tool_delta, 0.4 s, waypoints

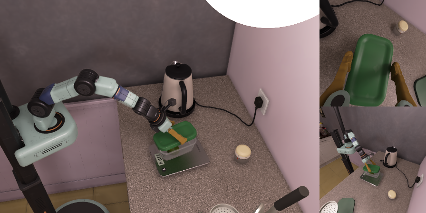R 66 952 834, 59 79 16, 40 -12 -91, 96. Camera 1080, 0 70 72, 100 0 0

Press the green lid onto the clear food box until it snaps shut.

R500498503501500499486
